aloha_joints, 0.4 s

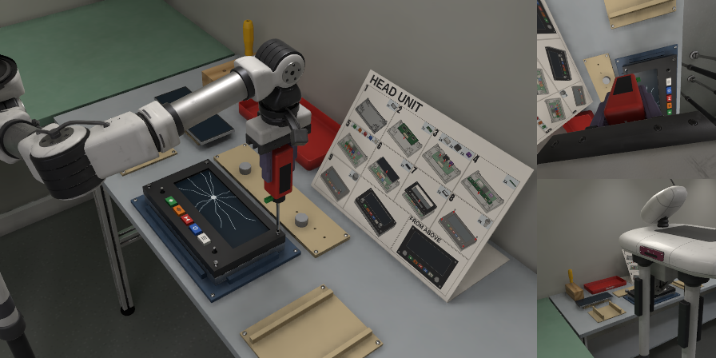R joints 90 107 -82 87 -74 98 -91, 629 -381 1075, 1 -1 -100, -100 0 -1, 42. Torso joints 643. Base. Camera 99 -1079 1804, 45 61 -65, 81 -58 1
[1.570, 1.863, -1.426, 1.516, -1.288, 1.717, -1.583, 0.38, 0.643, 0.000, 0.000, 0.000]

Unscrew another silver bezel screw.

[1.570, 1.850, -1.434, 1.521, -1.290, 1.709, -1.583, 0.29, 0.642, 0.000, 0.000, 0.000]
